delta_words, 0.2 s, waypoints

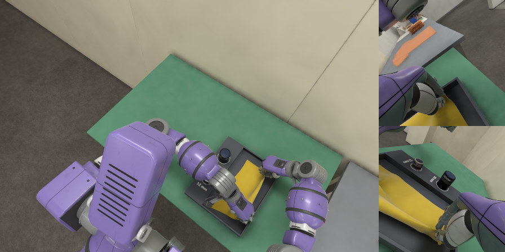R 304 989 288, 0 100 0, -79 0 62, 0, tips 17 43 122, 21 56 124, 4 43 124, -12 47 121. L 170 992 132, -1 100 0, -79 -1 61, 0, tips 16 -58 119, 20 -69 125, 4 -70 124, -13 -67 121. Base. Camera 1041, -1 89 46, 100 1 0

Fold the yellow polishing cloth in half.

R right 8 down 22 near 6 tipaway 0 open 1t499512495i499490496m501497498r500500500 L right 8 down 22 near 6 tipaway 0t501494497i500510497m500502499r500500500 B500500500
